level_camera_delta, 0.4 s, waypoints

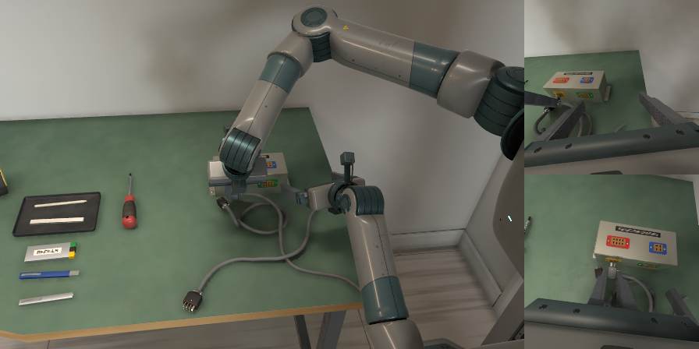R -38 831 855, -6 89 45, 99 0 14, 20. L 150 807 872, -29 53 80, 94 0 34, 128. Camera 886, 2 67 74, 100 -4 0

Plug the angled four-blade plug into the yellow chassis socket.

R499501512500500500480 L500500500
